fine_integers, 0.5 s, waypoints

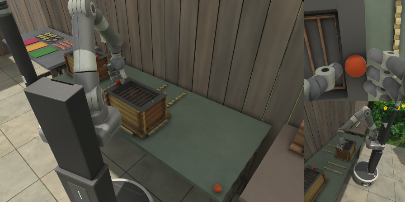R 547 162 239, -1 1 -100, 44 90 0, 39, tips 0 -32 176, 30 30 178, 0 30 178, -30 29 178. Base. Camera -545 -602 1016, 72 35 -59, 41 -91 -4
54747,16227,23927,-6991,-30499,-79,3859,0,-3225,17649,3034,2995,17844,0,2965,17818,-3034,2851,17780,0,0,0

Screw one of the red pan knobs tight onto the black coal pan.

54954,16513,23923,-2741,-31172,-30,3882,0,-3286,17641,3034,2985,17850,0,2951,17824,-3034,2845,17788,0,0,-1
